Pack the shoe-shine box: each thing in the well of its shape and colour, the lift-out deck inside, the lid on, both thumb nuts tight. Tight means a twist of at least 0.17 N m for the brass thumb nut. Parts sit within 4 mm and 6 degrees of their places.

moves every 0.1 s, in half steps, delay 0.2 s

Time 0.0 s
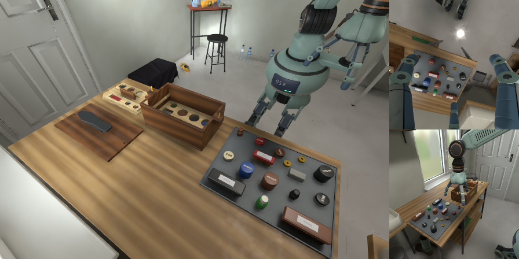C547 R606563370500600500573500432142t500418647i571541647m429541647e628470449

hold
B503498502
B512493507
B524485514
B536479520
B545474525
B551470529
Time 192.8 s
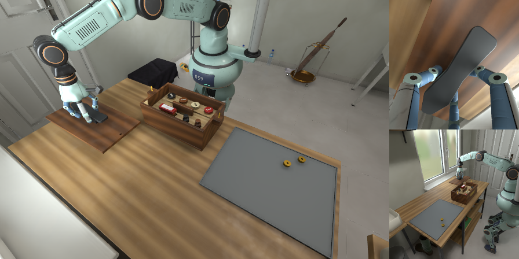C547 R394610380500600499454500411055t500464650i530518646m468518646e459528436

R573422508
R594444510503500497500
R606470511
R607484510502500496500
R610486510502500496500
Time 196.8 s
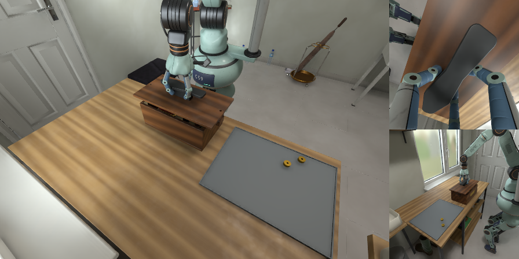C547 R488594389499600504450503414052t500463650i529514647m472517648e508477451

R499494498
R499488498
R499484498
R497484500
R497488500499502498500
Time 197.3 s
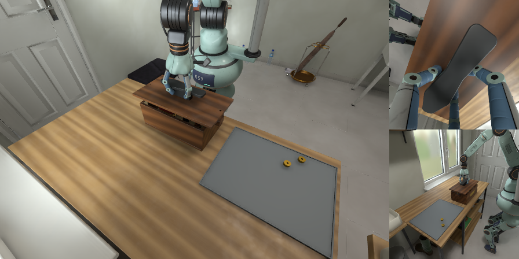C547 R488593389499600504450503414052t500463650i529514647m472517648e508476451

hold
R500496500500500500500
hold
hold
R501500502504500499500
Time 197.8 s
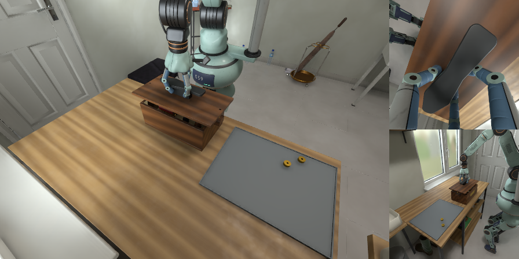C547 R488592388500600503449503414052t500463650i529514647m472517648e508476452

R501504502507498499500
R500506500507498499500
R500506500
R500506500
R501506502
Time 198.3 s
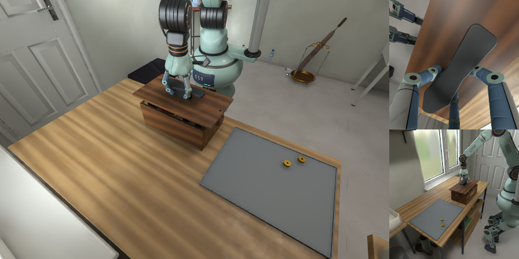C547 R488595389500600507450506414052t500463650i529514647m472517648e507478449

hold
R498498501
hold
R500496500
hold
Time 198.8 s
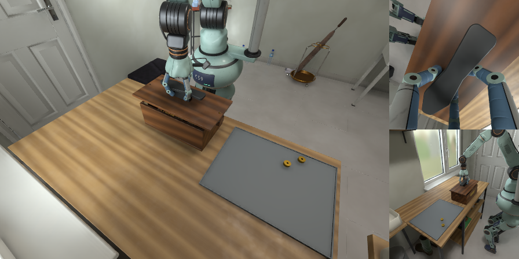C547 R488596389500600507450506414051t500463650i529514647m472516647e507478449

R501488502
R501482502
R500480500
R498480501500502497500
hold
R500492500
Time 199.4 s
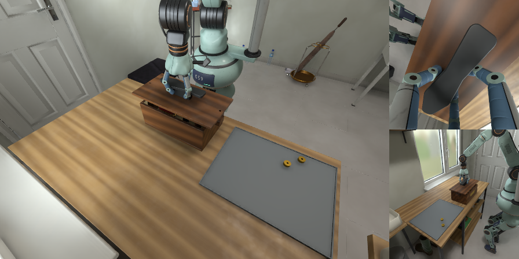C547 R488593389501600507450507414051t500463650i529514647m472516647e507477450

hold
hold
hold
R500500500502500499500
R502504499
R502506499502498499500
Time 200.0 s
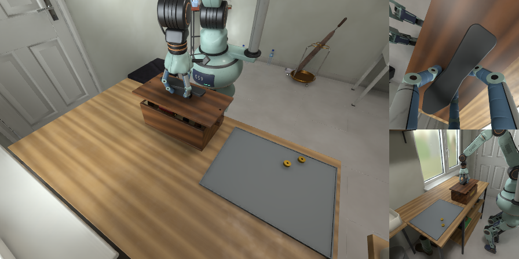C547 R488593389501600507449507414051t500463650i529514647m472516647e507477450

R500506500
R500506500502500499500
R501506502
R501506502
hold
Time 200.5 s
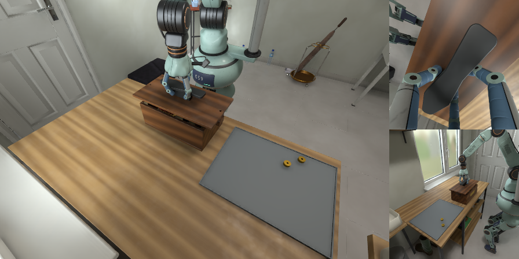C547 R488595389503600509450509414050t500463650i528513646m473516647e507479448

hold
R500496500
R500488500
R499486498497502500500
R497484500
R498488501
